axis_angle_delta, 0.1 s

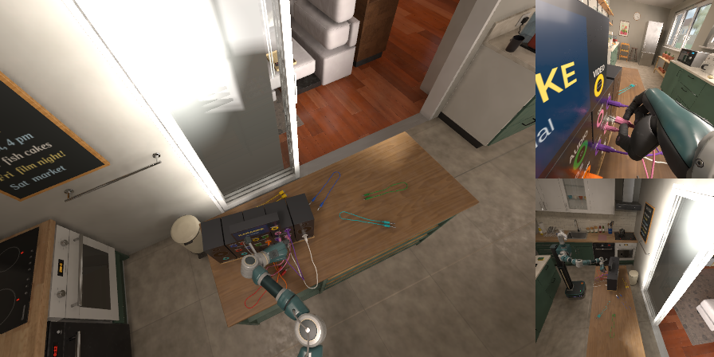R 713 -401 1067, 45 -36 -82, -25 -93 28, 0, tips 18 35 106, 19 55 108, 7 45 63, -10 43 56, -22 42 51. Base. Camera 350 -352 2213, 53 -9 -84, -39 -91 -14

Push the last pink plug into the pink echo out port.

position: 0.1 0.0 -0.1; rotation: 0.58 0.49 0.65 0.8; gripper: 0.0; thumb: 0.2 1.4 -0.8; index: 0.3 -1.3 -0.8; middle: 0.0 0.0 0.0; ring: 0.0 0.0 0.0; little: 0.1 -0.1 0.1
base: 0.0 0.0 0.0
